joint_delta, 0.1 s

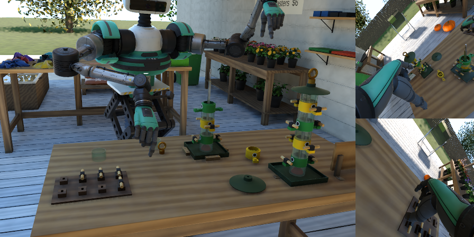R joints 82 52 -86 92 44 -67 59, 610 -279 120, -3 -15 -99, 98 -20 0, 46, tips 15 5 124, 15 88 126, 6 44 74, -10 40 66, -21 39 60. L joints 89 41 -24 79 68 -109 -6, 557 301 480, 0 -1 -100, -88 48 -1, 72, tips 15 12 123, 15 -106 124, 6 -43 74, -10 -40 66, -21 -39 60. Torso joints 240. Base. Camera 1486 -736 546, -79 52 -31, 54 84 3

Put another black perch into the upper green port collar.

R495494476414483523473499t500500500i500500500m500500500l500500499 L501500500499500500500499t500500500i500500500m500500500r500500500l500500500 B500500500
